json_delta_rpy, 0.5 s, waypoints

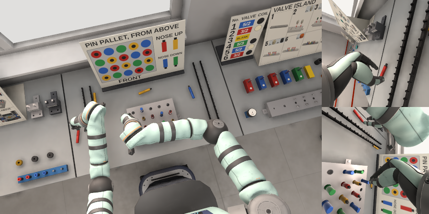R 454 75 143, 16 -43 -89, 76 63 -17, 0, tips 12 35 104, 14 44 106, 5 37 58. L 489 326 57, -33 14 -93, -39 -92 0, 13, tips 13 -21 105, 13 -57 105, 5 -36 63. Base. Camera 240 21 1088, 25 -6 -97, -24 -97 0

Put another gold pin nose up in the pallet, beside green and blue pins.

{"right": {"position": {"x": 70.0, "y": -36.0, "z": -36.3}, "rotation": {"roll": 23.1, "pitch": 14.1, "yaw": -13.6}, "grip": 0.19, "thumb": {"thumb_x": -0.2, "thumb_y": -16.0, "thumb_z": 0.0}, "index": {"index_x": -1.4, "index_y": 14.6, "index_z": 0.2}, "middle": {"middle_x": 0.0, "middle_y": -0.1, "middle_z": 4.4}}, "left": {"position": {"x": 0.8, "y": 14.3, "z": -4.3}, "rotation": {"roll": 1.9, "pitch": 4.4, "yaw": 4.2}, "thumb": {"thumb_x": -0.1, "thumb_y": 0.1, "thumb_z": 0.0}, "index": {"index_x": -0.1, "index_y": -0.2, "index_z": 0.0}, "middle": {"middle_x": -0.2, "middle_y": -0.4, "middle_z": -0.6}}, "base": {"forward": 0.1, "left": 0.0, "turn_left": 0.0}}
